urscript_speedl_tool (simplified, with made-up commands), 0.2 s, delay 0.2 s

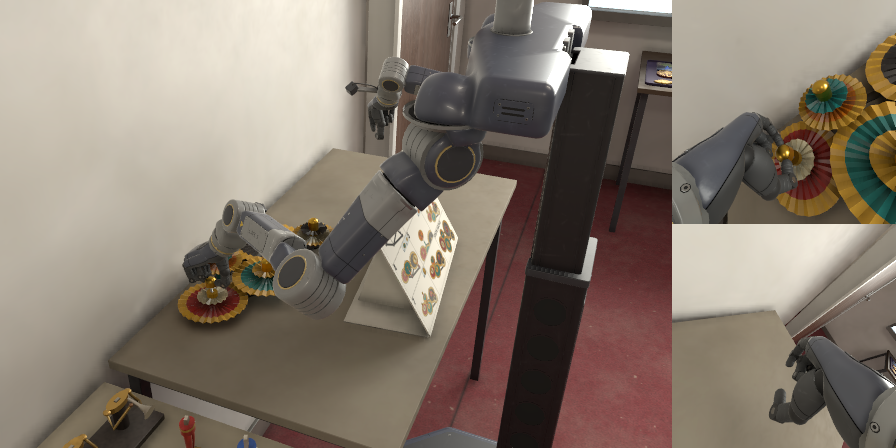R 112 734 1743, 0 100 -1, -16 1 99, 22, tips 17 21 106, 17 73 107, 7 43 74, -10 40 66, -21 39 60. L -277 870 1220, 1 100 0, 91 -1 -42, 12, tips 18 -28 106, 17 -65 108, 7 -45 62, -10 -42 56, -22 -41 51. Base. Camera 1735, 0 50 86, 100 0 0

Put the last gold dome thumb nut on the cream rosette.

right: speedl(in_tool([0.000, 0.000, 0.000, 0.00, 0.00, 0.00]), a=5)
right: rq_move(196)
right: set_thumb([0.000, 0.000, 0.000])
right: set_index([0.000, 0.000, 0.000])
right: set_middle([0.000, 0.000, 0.000])
right: set_ring([0.000, 0.000, 0.000])
right: set_little([0.000, 0.000, 0.000])
left: speedl(in_tool([0.001, -0.001, 0.021, 0.00, 0.00, 0.00]), a=5)
left: rq_move(255)
left: set_thumb([0.000, 0.000, 0.000])
left: set_index([0.000, 0.000, 0.000])
left: set_middle([0.000, 0.000, 0.000])
left: set_ring([0.000, 0.000, 0.000])
left: set_little([0.000, 0.000, 0.000])
set_base([0.000, 0.000, 0.00])
